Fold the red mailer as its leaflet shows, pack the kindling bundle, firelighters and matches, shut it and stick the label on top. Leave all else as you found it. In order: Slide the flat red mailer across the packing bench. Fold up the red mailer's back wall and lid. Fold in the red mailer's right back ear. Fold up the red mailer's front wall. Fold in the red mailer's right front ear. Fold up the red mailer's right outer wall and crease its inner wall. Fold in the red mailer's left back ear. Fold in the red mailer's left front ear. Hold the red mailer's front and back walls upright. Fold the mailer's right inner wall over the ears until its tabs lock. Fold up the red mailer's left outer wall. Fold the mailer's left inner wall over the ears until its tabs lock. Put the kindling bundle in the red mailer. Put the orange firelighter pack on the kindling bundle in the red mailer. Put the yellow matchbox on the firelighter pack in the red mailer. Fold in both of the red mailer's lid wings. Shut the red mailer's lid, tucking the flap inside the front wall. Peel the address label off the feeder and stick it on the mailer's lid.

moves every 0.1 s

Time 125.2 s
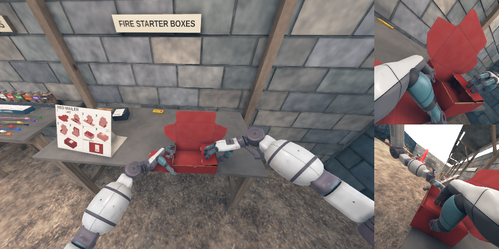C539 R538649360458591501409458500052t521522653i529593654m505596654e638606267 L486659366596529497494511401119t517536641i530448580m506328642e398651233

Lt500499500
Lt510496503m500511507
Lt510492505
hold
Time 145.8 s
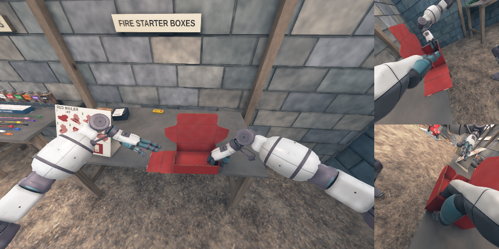C539 R545663356500600500400500502004t522549651i529572654m506573653e640597273 L431643358511599493401510488039t581376591i537323620m506310626e362614261

hold
Lt504502500
Lt504502500
Lt504502499
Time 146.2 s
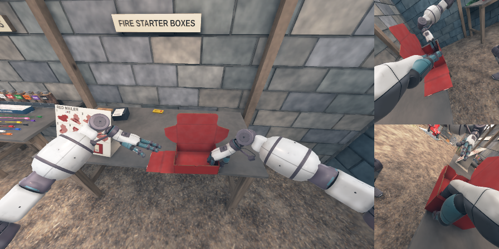C539 R545663356500600500400500502004t522549651i529572654m506573653e640597273 L431643358511599493401510488041t585378592i537323620m506310626e362614261

Lt504502499
Lt504502499
Lt504502500
Lt504502500
Lt504502500
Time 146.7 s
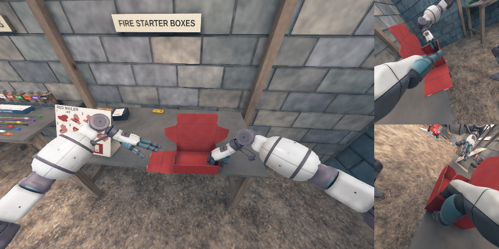C539 R545663356500600500400500502004t522549651i529572654m506573653e640597273 L431643358511599493401510488044t591381591i537323620m506310626e362614261

L503500500t504502499
L519499501501499500500t504502499
L538499503502498500500t503502499
R500500500 L553499504502498500500t503503500
